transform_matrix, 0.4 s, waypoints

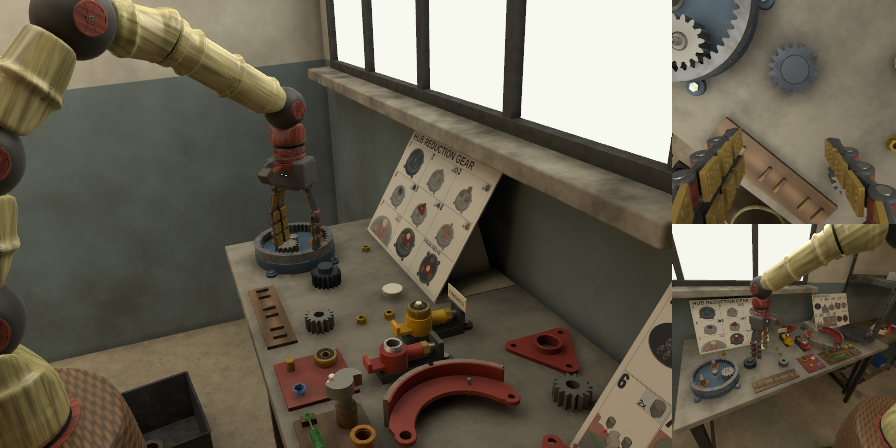R 630 83 942, -1 0 -100, 36 -93 -1, 74. Camera 21 -829 1432, 57 73 -39, 76 -64 -8
matrix: 0.934 0.357 -0.006 0.630 0.357 -0.934 0.005 0.083 -0.004 -0.007 -1.000 0.942; gripper: 0.074

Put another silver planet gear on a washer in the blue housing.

matrix: 0.925 0.380 -0.010 0.587 0.380 -0.925 -0.004 -0.018 -0.011 0.000 -1.000 0.929
